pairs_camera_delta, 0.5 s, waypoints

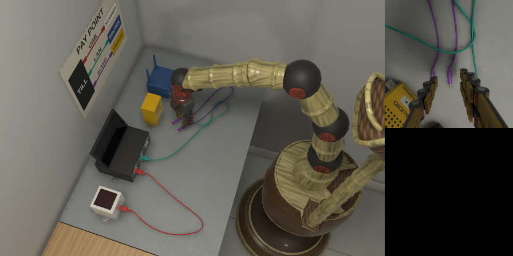R -38 -39 1530, 0 46 89, 62 70 -36, 42. Camera 1408, -1 -47 -88

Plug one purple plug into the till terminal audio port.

position x=-3 y=+28 z=+47 rotation rx=-0.5 ry=-0.4 rz=-1.4 grip=-23
